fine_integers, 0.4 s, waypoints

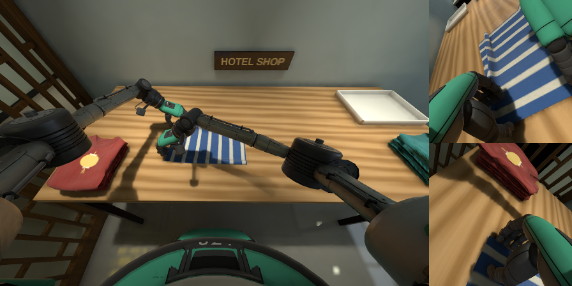R 434 176 823, 0 0 -100, 8 100 0, 42, tips 15 18 124, 21 75 125, 4 76 126, -13 76 122, -28 78 110. L 593 170 821, 0 -4 -100, 1 100 -4, 42, tips 15 -18 125, 21 -75 125, 4 -75 126, -13 -76 121, -28 -78 109. Base. Head 0 48. Camera 116 0 1325, 60 0 -80, 0 -100 0
43365,17565,82281,-1281,-31381,-62,4192,1484,1841,12433,2086,7504,12537,425,7563,12551,-1267,7619,12167,-2760,7838,10960,59333,16982,82069,95,31380,-551,4202,1482,-1837,12451,2101,-7537,12546,409,-7541,12551,-1293,-7583,12147,-2754,-7767,10901,0,0,0,5,8388

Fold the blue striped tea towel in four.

43344,17492,81965,-1279,-31382,-62,4186,1507,1876,12439,2084,7445,12556,427,7593,12550,-1269,7601,12164,-2754,7823,10961,59316,16979,81862,95,31375,-539,4199,1473,-1875,12451,2103,-7524,12546,408,-7535,12554,-1294,-7570,12146,-2747,-7752,10901,-3,1,0,-4,8383
